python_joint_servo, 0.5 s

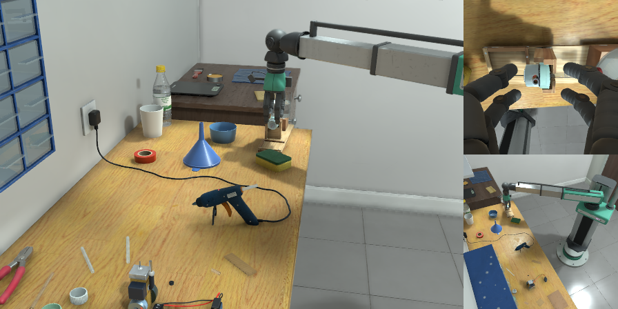R joints 63 190 222 0 -90 62, 452 -796 90, 0 0 -100, -58 -82 0, 54, tips 18 -35 147, 18 35 146, -18 34 146, -18 -35 147. Torso joints 766. Camera 1182 676 644, -34 -86 -39, -93 36 1
arm.servo_j([1.102, 0.190, 0.222, 0.000, -1.574, 1.086])
arm.gripper.move(0.054)
arm.move_thumb(0.018, -0.035, 0.147)
arm.move_index(0.018, 0.035, 0.146)
arm.move_middle(-0.018, 0.034, 0.146)
arm.move_ring(-0.018, -0.035, 0.147)
torso.move(0.766)

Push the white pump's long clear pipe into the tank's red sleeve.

arm.move_index(0.018, 0.035, 0.147)
arm.move_middle(-0.018, 0.035, 0.146)
torso.move(0.750)
